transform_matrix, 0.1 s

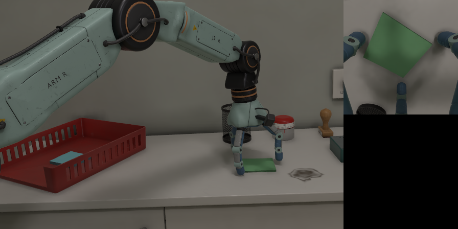R 648 19 20, 7 -6 -100, -70 71 -9, 111, tips 0 -62 147, 55 32 146, -55 34 147. Camera -207 -698 440, 62 74 -26, 75 -66 -7
matrix: -0.710 -0.701 0.071 0.648 -0.704 0.707 -0.064 0.019 -0.005 -0.095 -0.995 0.020; gripper: 0.111; thumb: 0.000 -0.062 0.147; index: 0.055 0.032 0.146; middle: -0.055 0.034 0.147

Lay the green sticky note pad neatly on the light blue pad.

matrix: -0.716 -0.697 0.031 0.648 -0.698 0.716 -0.029 0.018 -0.002 -0.042 -0.999 0.017; gripper: 0.109; index: 0.055 0.032 0.147; middle: -0.054 0.031 0.147
